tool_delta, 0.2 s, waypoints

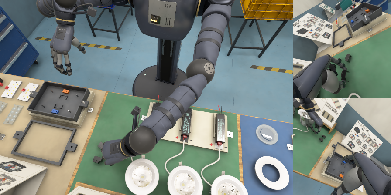R -297 492 458, 0 100 0, -34 0 -94, 96, tips 15 -12 123, 21 106 124, 4 106 125, -13 107 122, -28 104 102. L -135 651 144, 0 100 0, 100 0 4, 9, tips 8 -29 123, 27 -64 125, 6 -44 69, -10 -40 61, -21 -40 55. Camera 698, -4 86 50, 100 4 0

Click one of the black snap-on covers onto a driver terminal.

R501499500 L524631460500499514492t512474491i492524491m500500494r500499496l500499496
